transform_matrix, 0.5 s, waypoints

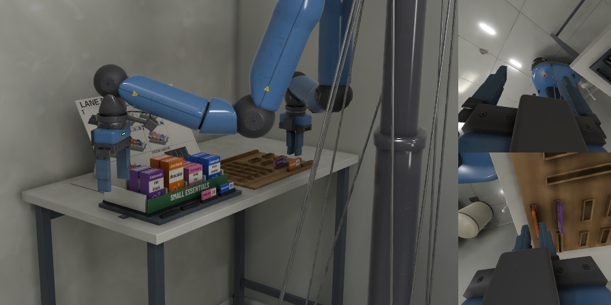R 220 -474 64, 0 1 -100, 91 -41 0, 18. L 494 327 176, 0 0 -100, 0 -100 0, 94. Base. Camera -153 1758 640, 25 -94 -25, -97 -26 0
right matrix: 0.407 0.913 0.003 0.220 0.913 -0.407 0.005 -0.474 0.006 0.001 -1.000 0.064; gripper: 0.018
left matrix: 1.000 0.000 0.003 0.494 0.000 -1.000 0.001 0.327 0.003 -0.001 -1.000 0.176; gripper: 0.094
base: 0.000 0.000 0.000

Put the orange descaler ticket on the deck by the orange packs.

right matrix: 0.406 0.914 0.000 0.221 0.914 -0.406 -0.003 -0.476 -0.003 0.001 -1.000 0.037
left matrix: 1.000 0.000 0.003 0.494 0.000 -1.000 0.001 0.328 0.003 -0.001 -1.000 0.175
